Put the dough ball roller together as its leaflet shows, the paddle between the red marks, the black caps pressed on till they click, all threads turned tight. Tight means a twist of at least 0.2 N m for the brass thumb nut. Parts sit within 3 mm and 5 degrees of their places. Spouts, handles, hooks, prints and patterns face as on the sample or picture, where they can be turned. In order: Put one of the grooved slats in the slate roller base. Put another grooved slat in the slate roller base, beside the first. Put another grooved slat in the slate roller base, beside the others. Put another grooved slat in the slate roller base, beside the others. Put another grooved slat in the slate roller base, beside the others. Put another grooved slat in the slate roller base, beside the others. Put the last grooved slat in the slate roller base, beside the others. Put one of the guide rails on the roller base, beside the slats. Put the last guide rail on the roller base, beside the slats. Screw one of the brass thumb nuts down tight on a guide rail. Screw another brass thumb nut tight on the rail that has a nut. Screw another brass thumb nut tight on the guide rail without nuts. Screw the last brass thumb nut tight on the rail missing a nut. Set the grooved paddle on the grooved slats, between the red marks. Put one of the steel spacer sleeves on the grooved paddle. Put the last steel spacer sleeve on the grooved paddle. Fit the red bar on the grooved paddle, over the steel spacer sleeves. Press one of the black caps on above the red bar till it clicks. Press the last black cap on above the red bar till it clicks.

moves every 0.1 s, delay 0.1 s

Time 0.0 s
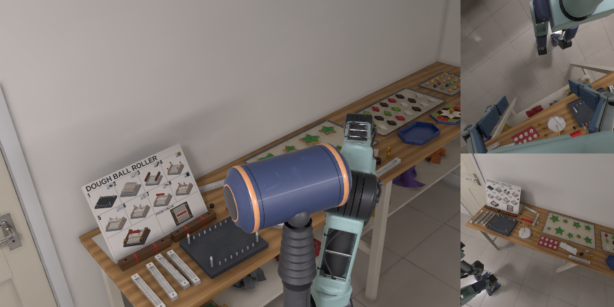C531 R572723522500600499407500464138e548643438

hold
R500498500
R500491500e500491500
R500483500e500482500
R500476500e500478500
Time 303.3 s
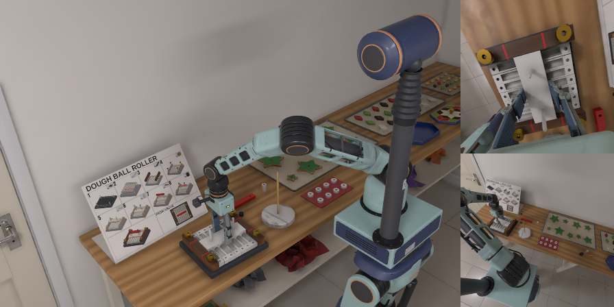C531 R476787580501600501443500582056e535667540

hold
hold
hold
hold
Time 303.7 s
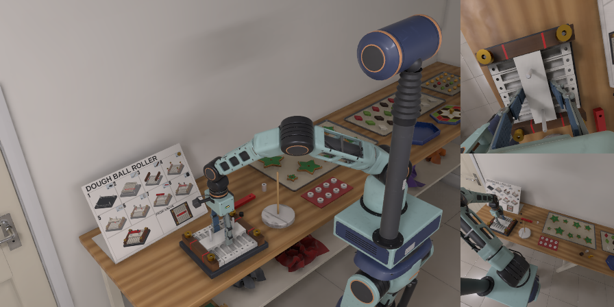C531 R476788580501600501443500582066e535667540

hold
R500488500
R500474501
R502459503
R504453508500500499497e515478500
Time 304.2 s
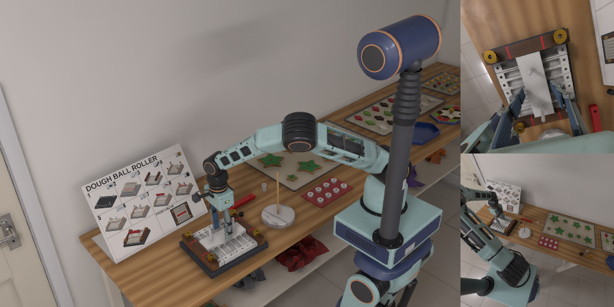C531 R476780580500600501443500582066e537664540

R510460522500500499497e512481507
R515472538500500500497e508484517
R521486553500501500500e502489525
R524495560e497494530
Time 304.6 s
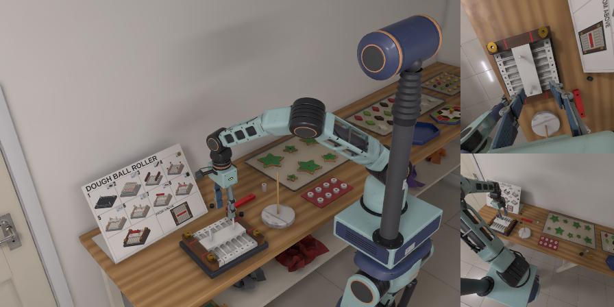C531 R480765592500600501443499582062e543655543

R527500563e496497533
R529501562500501500496
R532501560
R534501558
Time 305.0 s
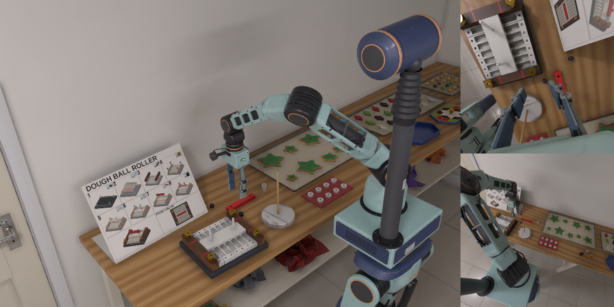C531 R492765619500600500444500583058e542653557

R538501557
R541500554501501500496
R544500551e505499530
R547501548e505500530
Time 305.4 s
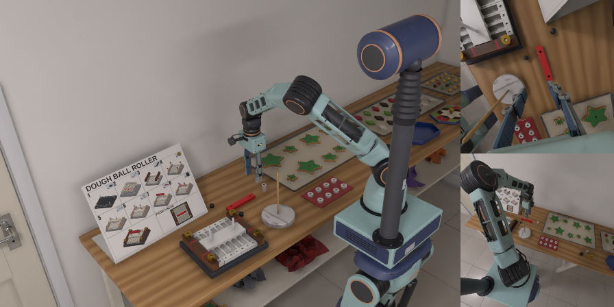C531 R509765643500600500445500583054e543652573

R550503545
R552502542500501500496
R555502539
R558502537501501499500
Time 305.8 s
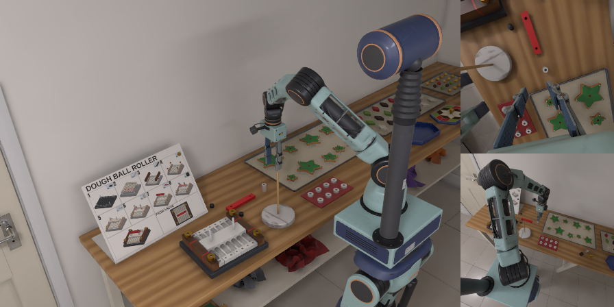C531 R531766662500600500445500584050e547651587

R560502533
R560502530501501500496e516501527
R561502529
R561503529
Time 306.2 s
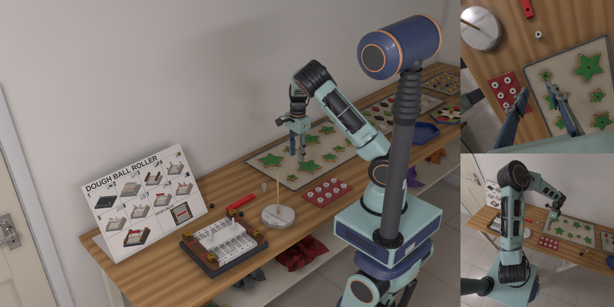C531 R557767676500600500446500584046e554650600

R560502529
R561503528500501499496
R563503529
R561503529e523512532
